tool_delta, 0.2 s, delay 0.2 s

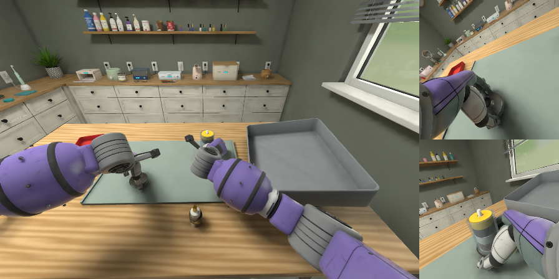R -10 404 507, -39 66 65, 80 -11 59, 64, tips 15 6 124, 24 81 126, 6 89 126, -10 40 66. L -242 410 351, 0 100 0, 49 0 -87, 51, tips 15 -12 124, 24 -78 126, 6 -77 125, -10 -41 63. Base. Head 1 35. Camera 435, 0 58 82, 100 0 0

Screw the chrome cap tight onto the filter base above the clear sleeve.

R496501503500499500483t500510500i500495499m500495499r500500498 L501499500500500500485t501481498i499510499m500510498r500500495 E500500
